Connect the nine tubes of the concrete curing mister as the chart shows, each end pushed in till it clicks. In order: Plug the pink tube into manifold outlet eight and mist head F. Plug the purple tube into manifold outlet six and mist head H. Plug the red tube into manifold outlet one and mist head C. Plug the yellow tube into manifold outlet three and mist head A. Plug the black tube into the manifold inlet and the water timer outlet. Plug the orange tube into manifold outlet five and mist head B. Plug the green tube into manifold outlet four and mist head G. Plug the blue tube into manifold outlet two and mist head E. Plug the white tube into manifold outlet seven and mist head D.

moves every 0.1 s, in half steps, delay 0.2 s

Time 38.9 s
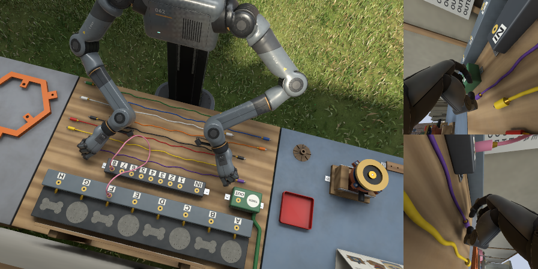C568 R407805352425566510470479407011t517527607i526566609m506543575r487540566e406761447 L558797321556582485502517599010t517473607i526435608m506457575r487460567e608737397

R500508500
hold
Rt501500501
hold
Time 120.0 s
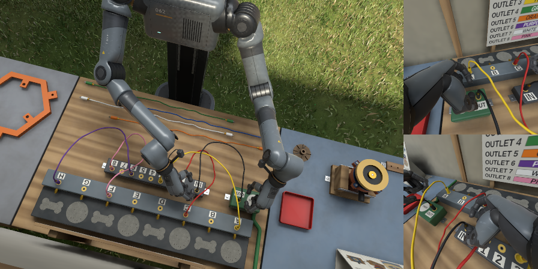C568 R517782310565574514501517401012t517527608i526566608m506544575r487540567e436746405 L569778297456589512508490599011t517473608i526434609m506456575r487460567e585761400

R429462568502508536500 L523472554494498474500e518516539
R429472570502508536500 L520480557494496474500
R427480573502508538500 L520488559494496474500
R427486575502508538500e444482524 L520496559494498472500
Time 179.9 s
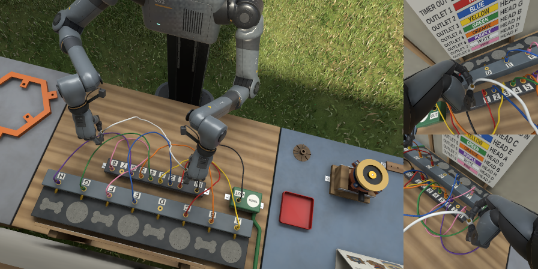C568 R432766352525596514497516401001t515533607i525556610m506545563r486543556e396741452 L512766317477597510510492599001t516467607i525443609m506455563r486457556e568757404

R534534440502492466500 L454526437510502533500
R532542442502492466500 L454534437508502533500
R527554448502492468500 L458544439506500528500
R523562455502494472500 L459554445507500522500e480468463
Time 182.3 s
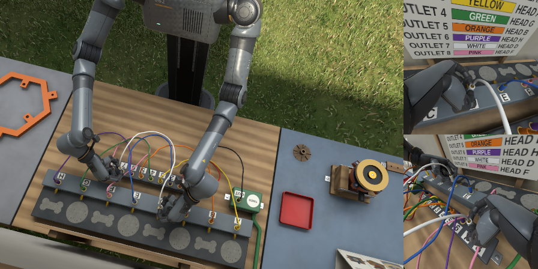C568 R449792325565572524518517403000t515534608i525556611m506545564r486543556e415746427 L488789288436573524518484597001t517467608i525443610m506455563r486457556e552744385

Rt504515493 L500504500502500502500e504500498
hold
hold
hold
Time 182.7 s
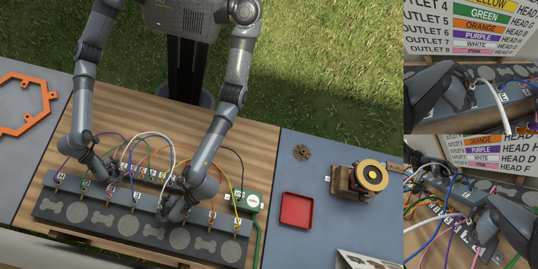C568 R449794325566571525518517403001t515533608i525556611m506545564r486543556e416746426 L487790289433570525519483597002t518467608i525443610m506455563r486457556e553744385

hold
L498502498
hold
L498502498
hold
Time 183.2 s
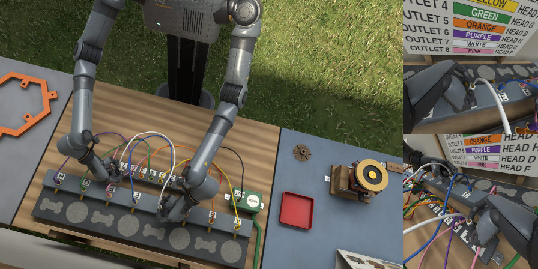C568 R449794325566571525518517403001t515533608i525556611m506545564r486543556e416746426 L487790289433570526519483597002t518467608i525443610m506455563r486457556e553744385

hold
L500502500496500498500
L498504500494500496500
R498504498502498496500 L498506500
R498506498504498494500 L500506498
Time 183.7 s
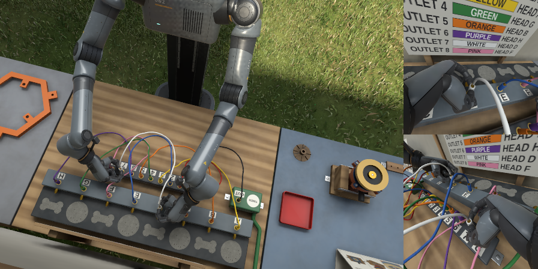C568 R449794325566571525518517403001t515533608i525556611m506545564r486543556e416746426 L487791289434571524519484597002t518467608i525443610m506455563r486457556e553744385

R498508498504500496500 L500508498
R498510498 L500508498
R500512500 L500510500
R500514500 L500510500
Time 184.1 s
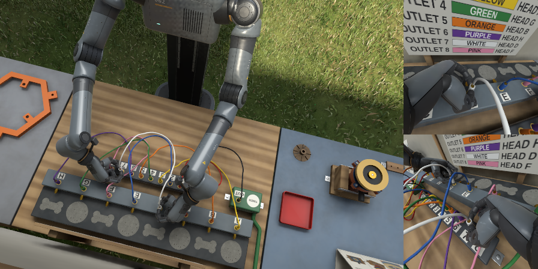C568 R449795325567569526518519404001t515533608i525556611m506545564r486543556e416745424 L487792289435572523518485597002t518467608i525443610m506455563r486457556e553744386

L500510498t501493497i499509494
Lt501491497i499510494
Lt501490496i499511493
Lt502489496i499512492
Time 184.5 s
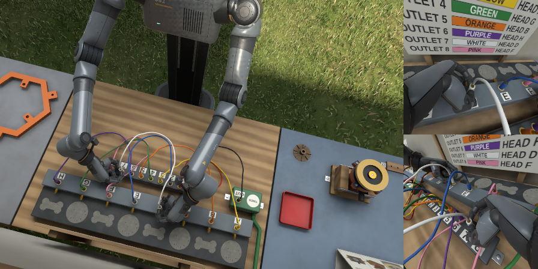C568 R449796325568569526518519403001t515533608i525556611m506545564r486543556e417745424 L487792289435572523518485597002t518467608i525443609m506455563r486457556e552744385

Rt504517492i499483488 L500508500500500498500t503485494i499515490
R498512498t505520490i499480486 L500510498498500496500t504482491i499518487
R498514500i499480485 L500512498496500494500t504481491
R498516500t505520489 L500512498498500494500i499518486
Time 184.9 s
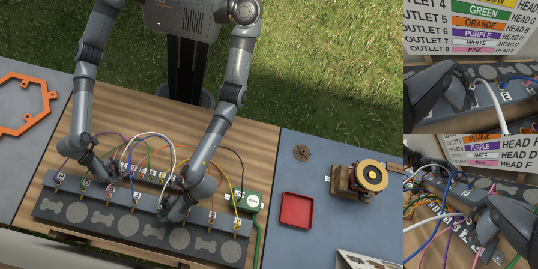C568 R449796325567569526518519403001t515533608i525556611m506545564r486543556e417745424 L487792289435573523518486597002t517467608i525443609m506455563r486457556e552744386

L500514498
R498518498 L500516498
R498518500 L502516498
R498520500 L502518496
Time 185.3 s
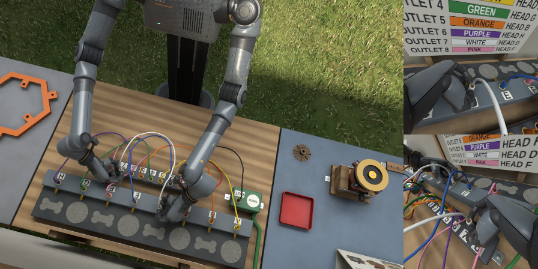C568 R449796325567569526518518403001t515533608i525556611m506545564r486543556e417745424 L487793289437575521518487598002t517467608i525443609m506455563r486457556e552744386

R498522500 L502520496
R498526500 L500524498
R496532500 L502530498
R496534500502500502500 L502532498500500494500
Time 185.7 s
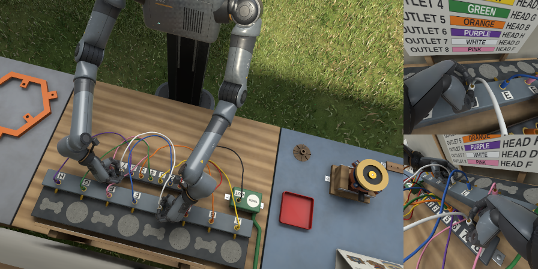C568 R449797325568569526518518403001t516533607i525556611m506545564r486543556e417745423 L487793289437575521518488598002t517467608i525443609m506455563r486457556e552744386

R496536500500500506500 L502536498499500488500e504502500
R496530500500498506500 L500530498497500488500e512502501
R496532500500498506500 L500530498499500488500e508502501
hold
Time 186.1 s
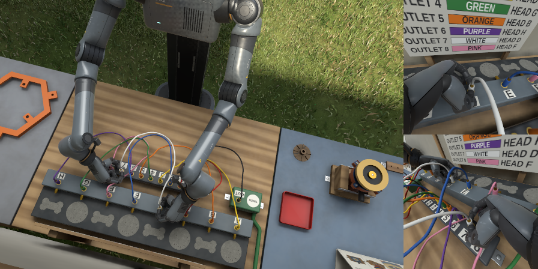C568 R449798325566572524518517403001t516532607i525556610m506545564r486543556e418745424 L487795289440578519517489598002t517467608i525443609m506455563r486457556e552744385

L502532498502500494500t503481490i499518489
hold
hold
R496524500t504521490 L502522498t502485493i499514492
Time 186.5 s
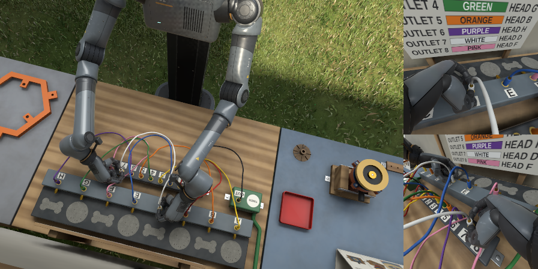C568 R449798325564573523518516403002t516532607i525555610m506545564r486543556e417746424 L487795289444581517517491598002t518467607i525443609m506455563r486457556e553744385

R496516500t503513495i499489492m500500502r500499503 L502514498t501495498i500505498
R496510500t502498500i501506498m500500506r500497506 L500508498t500501500i500499500
R496502500t501488501i501516499m500498509r500499507 L500500498t500502500
R496490498t501485501i502518499m500499508r500500507 L502488498t500502500i500498500
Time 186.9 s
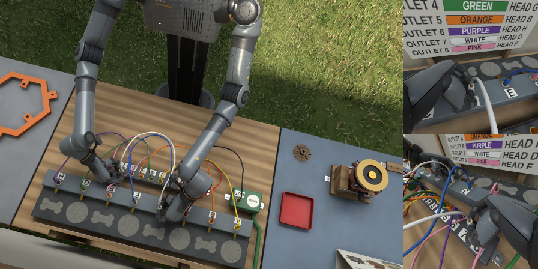C568 R449798325564573524518517403002t516532607i525556610m506545565r487542558e417746425 L487795289444581518517490598002t517468607i525443609m506455563r486457556e554744386

R496478496t500486501i502518500m500500506r500500505 L506476496t500503500i500497500
R490462497500500500500t499491499i501513499 L512460497t500505501i500493500m500500502r500501502
R486446497500502504500t500496499i501509499 L518446499t500511500i501488500m500501505r500501505
R482436499499510514500t500501500 L534430506497498492500t500512500i501486500m500500506r500503506
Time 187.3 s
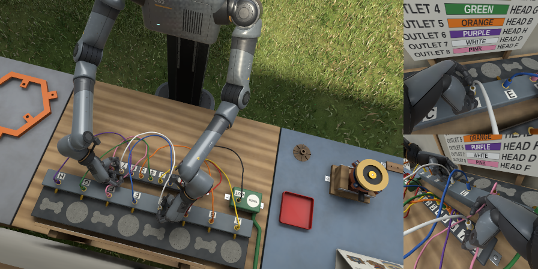C568 R448795324564573525518518403026t518517608i527576608m506544574r487541566e416746425 L488791288444581519517489598007t517471607i525440609m506455564r486457556e555745386

R482432505498518524500t500502500i500501501 L547422515495496482500t500507500m500500506r500502506
R481432515496522528500i500496501 L558424530493494478500t500503500m500500506r500501505
R483434521496520530500i500494501 L563434544494492476500r500500504
R482440529496520530500i500494501 L569446553492492475500m500501503
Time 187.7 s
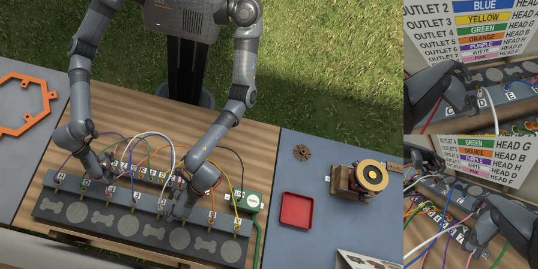C568 R444782325556581518506518402030t518517608i527582608m506544575r487541566e410745429 L497776290451586515514490599025t517482608i526426609m506455571r487460563e562746387

R480444535498520530500 L573456555492494475500
R479452545498520528500i500498500 L574466559494494474500
R481456551498520528500 L574472561494492474500r500500501
R478462555498520530500 L574476563494492474500e560502536
